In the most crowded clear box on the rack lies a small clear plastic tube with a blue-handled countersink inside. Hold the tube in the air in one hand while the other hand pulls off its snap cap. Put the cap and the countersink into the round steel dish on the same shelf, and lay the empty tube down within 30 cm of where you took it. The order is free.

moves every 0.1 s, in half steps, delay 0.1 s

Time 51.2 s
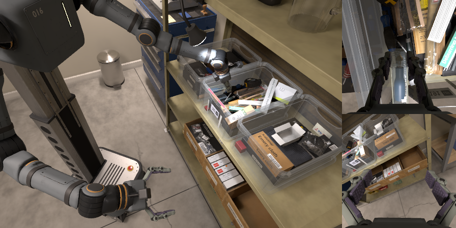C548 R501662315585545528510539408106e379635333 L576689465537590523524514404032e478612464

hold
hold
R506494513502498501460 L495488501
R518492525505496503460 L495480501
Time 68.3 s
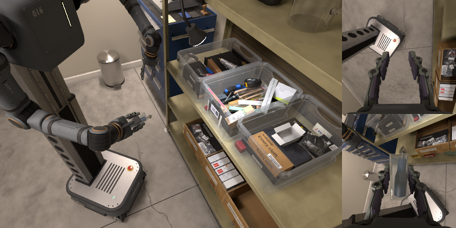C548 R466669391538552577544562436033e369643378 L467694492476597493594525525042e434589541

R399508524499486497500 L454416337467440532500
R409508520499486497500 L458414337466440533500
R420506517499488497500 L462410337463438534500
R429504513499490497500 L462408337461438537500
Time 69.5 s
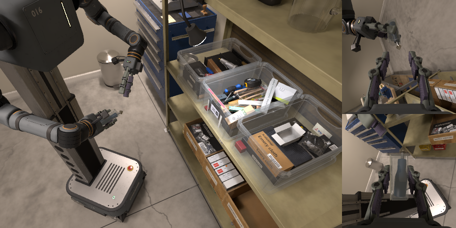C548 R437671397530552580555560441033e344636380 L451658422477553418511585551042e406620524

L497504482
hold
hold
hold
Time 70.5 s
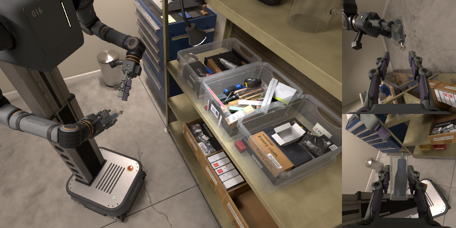C548 R437671397530552580555560442033e345636380 L451659418478550417507586550042e400627515

hold
hold
hold
L496514484498498499500
L494528468
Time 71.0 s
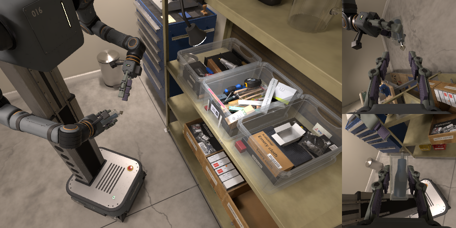C548 R437671397530552580555560441033e345636380 L451659418478550417507586550042e400627516

R498498499 L489540452
L488542446
L487538448
L491532457
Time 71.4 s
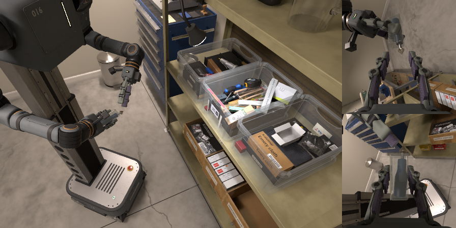C548 R437671397530552580555560441033e345636380 L450665411479550416507587549042e389635494

L493520473
hold
hold
L499500502500498500460
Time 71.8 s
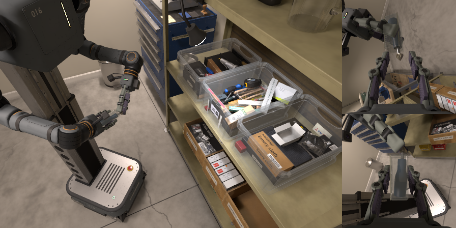C548 R437671397530552580555560442033e345636379 L449669406479550416507587549042e386636486

L499500502500498500460
L497498501500500500460
L498498499500500500460
hold
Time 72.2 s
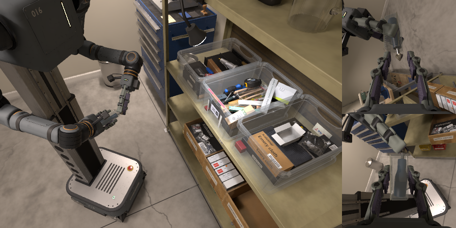C548 R437671397530552580555560441033e345636379 L449669407479550416507587550031e386636486

hold
hold
hold
hold
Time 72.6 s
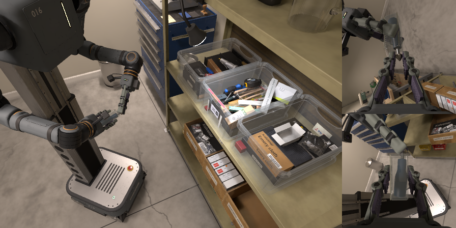C548 R437671397530552580555560441033e345636379 L449669406479550416507587550015e386636485

hold
L517492510
L537484520
L561474534
L579468543
L598462554501500498500
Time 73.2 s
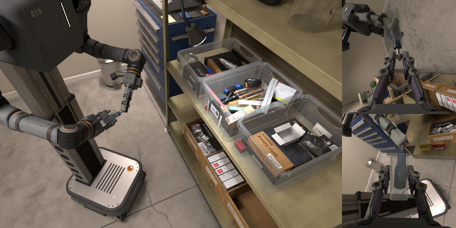C548 R437671397530552580555560441033e345636379 L454667409479550416507587550015e393637492

L609462568504506493500
L593482593519524476500
L568510620532544459500
L542536644544560447500
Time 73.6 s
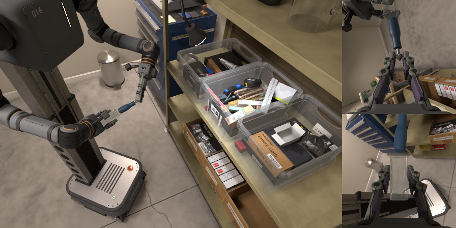C548 R437671397530552580555560442033e345636379 L469662419477553418512585552015e414633511

L526552658549568446500
L519560666552570449500
L517564669552568456500
L516566671550568460500
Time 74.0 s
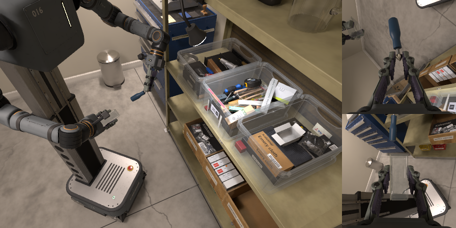C548 R437671397530552580555560442033e345636379 L476669443473578444553561559015e427619525

L518566672549566464500
L519564670548566466500
L521562671549566469500
L523560670548568471500
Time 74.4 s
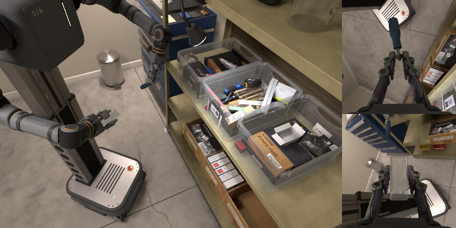C548 R437671397530552580555560442033e345636379 L479680470476594477582532547015e432606534

L526556670549568473500
L530554672548570475500
L532550671547570477500
L535546671546572478500
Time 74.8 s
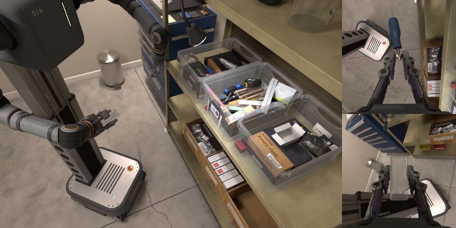C548 R437671397530552580555560441033e345636379 L483689497489599508598510519015e433597538

L538542670546572478500
L543536668542574481500
L552528666541576483500
L561520663537578485500
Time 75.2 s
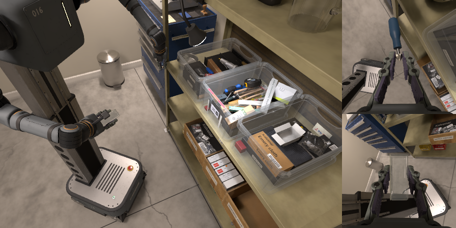C548 R437671397530552580555560441033e345636379 L491697528511593534597497476015e433589541

L574512656534580486500
L592502635527582486500
L606494608521582485500
L604492572514572485500
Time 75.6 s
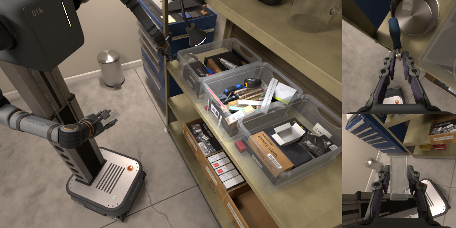C548 R437671397530552580555560441033e345636379 L502700550532586540581497441015e433589541

L590496545508556484500
L560508524504534489500
L533518511
L512518503
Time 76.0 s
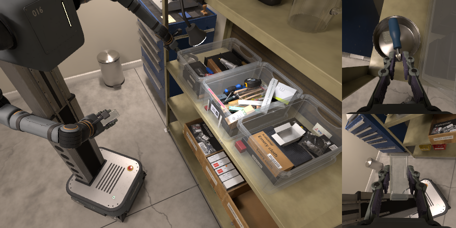C548 R437671397530552580555560441033e344636379 L518699560550581530556495418015e430596539

hold
hold
L494502499
hold
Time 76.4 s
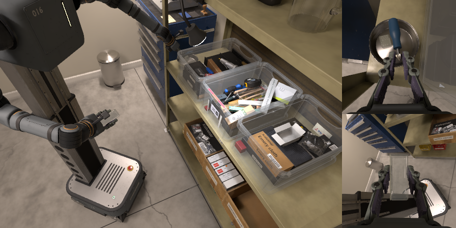C548 R437671397530552580555560441033e344636379 L520701560552580529554495416015e429602537

L496498500
hold
L497500501
L503516502
L509538505
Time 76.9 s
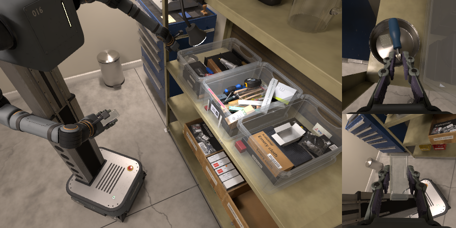C548 R437671397530552580555560441033e344636379 L520702560552580529554496416015e429603536

L511554504
L514560504
L512554503500500500500
L509544501
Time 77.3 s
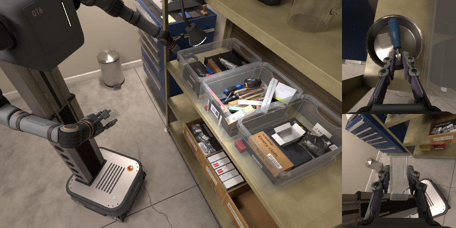C548 R437671397530552580555560441033e344636379 L522710562552580529554495416015e431616528

L503528499
L499512497500500500519
L498502499
hold
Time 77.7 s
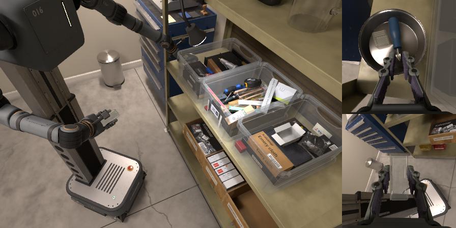C548 R437671397530552580555560441033e344636379 L523715562552580529554495416015e433619524

hold
hold
hold
hold
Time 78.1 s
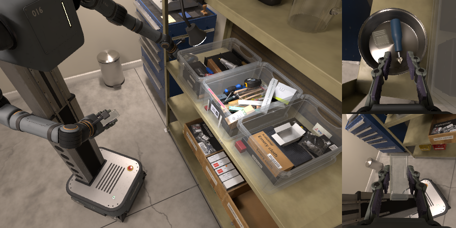C548 R437671397530552580555560441033e345636379 L523715562552581529554495416034e433619524

hold
hold
L497496498
L497494498
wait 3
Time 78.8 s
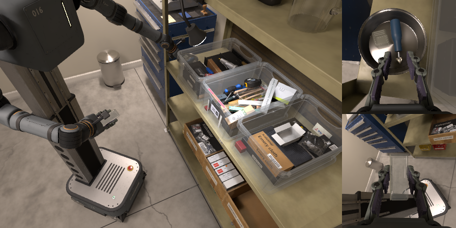C548 R437671397530552580555560441033e345636379 L523715562552581529554495416034e433619524

R508498495 L490474497
R519498492500502500500 L484452492
R532496489 L474434489497498501500
R538496488499504502500 L461436483493494503500
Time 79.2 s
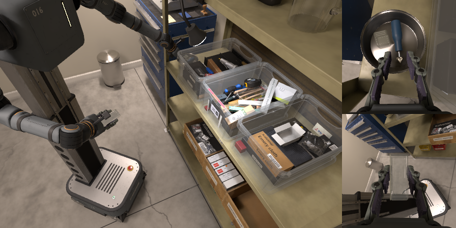C548 R439671397530552580555560441033e346637379 L522712562552580529554495416034e431616527

R543496486 L430458469486476512500
R546498486499504502500 L395484453478456522518
R552496483499504502500 L366504436473436530500
R555496482499504502500 L353512419470422534500
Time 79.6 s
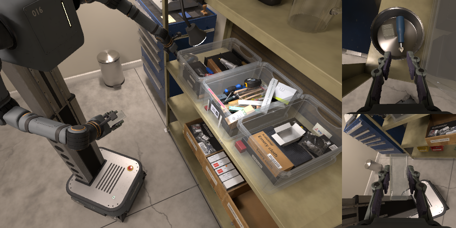C548 R446671395530552580553560440033e353640379 L513705558545584529563493423034e428601537

R561494481497504501500 L361506398471414536500
R565496481496506502500 L379494376472410535500
R571494479 L409478357471412532500
R573494479498506503500 L436464343472416527500
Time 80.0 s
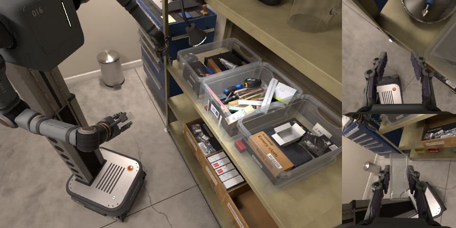C548 R455671393531553579551560439033e362642378 L492706543517595528591496458052e430591541

R574494477498506503500 L463452336472422523500
R574494477498506503500 L480444332472426520500
R572494478499506502500 L493438333471430517500
R572494478499506502500 L505434333471434517500
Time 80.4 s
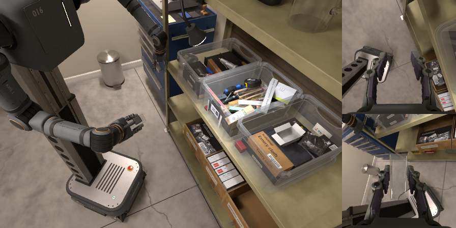C548 R468670389532555577548561437033e374644376 L485700518494599516600505502052e432593540

R572494478497506501500 L511432334469438516500
R569494478496506502500 L516428334467440515500
R565494481 L520426335467440515500
R562496482498506503500 L523426337467442515500
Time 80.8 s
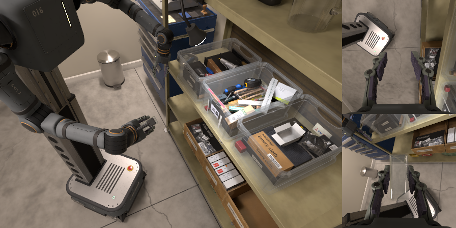C548 R480670386534556576546561435033e385644373 L487690492484599496592517535052e432604535

R557496483 L525426338468442518500
R551494484499506502500 L528424337468444518500
R546494486 L530424338467446520500
R542496485499504502500 L531424339467446520500
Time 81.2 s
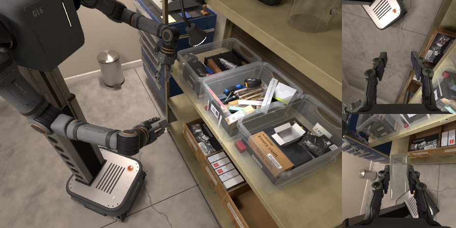C548 R490669384535557575543561433033e394642371 L492679466481594473575532558052e433619524

R538496488 L533426340467446520500
R532496489 L535426341468446523500
R527496490498502499500 L535428341468446525500
R521496492 L534430343469444528500
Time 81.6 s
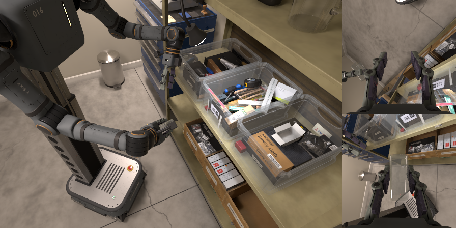C548 R497669382535558574541561433033e401640368 L498667441482585451551551570052e437631507

R513496494500502500500 L533436345470444531500
R507496497500502500500 L530446350471446532500
L524462363474450531500
R498498499 L519480379479458527500
